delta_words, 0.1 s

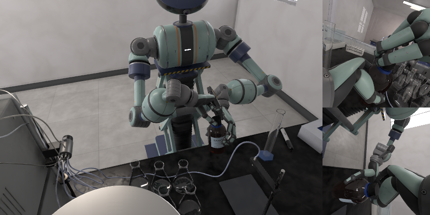R 183 556 644, 58 70 -42, 59 -1 81, 25, tips 15 26 124, 24 68 126, 6 63 125, -10 43 55. L 183 640 635, -57 56 -59, -66 11 74, 62, tips 15 -11 125, 21 -88 128, 4 -87 125, -12 -89 121. Camera 1594, -4 60 80, 100 6 0

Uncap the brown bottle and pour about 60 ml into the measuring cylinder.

R left 1 up 1 away 1 tipaway 0 close 15t502516496i498490497m500495498r500499501 L right 1 tipaway 0 close 15t503462490i500509500m500521497r500506500
